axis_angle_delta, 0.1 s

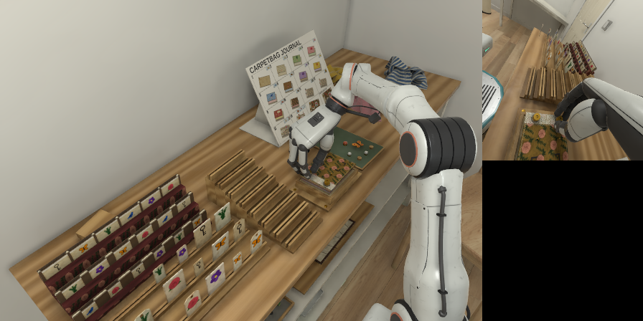R 510 -273 883, -1 1 -100, 42 91 1, 7, tips 21 52 176, 34 79 178, 9 80 178, -14 57 94, -30 56 84. Base. Camera 92 474 1634, 52 -56 -65, -75 -66 -3

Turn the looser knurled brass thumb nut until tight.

position: -0.1 0.0 0.0; rotation: -0.02 -0.02 -1.00 15.0; gripper: 0.0; thumb: 0.5 3.3 -1.4; index: -0.4 -1.8 -0.8; middle: -0.1 -1.7 -0.9; ring: 0.0 0.0 -0.4; little: 0.1 0.0 -0.4
base: 0.0 0.0 0.0
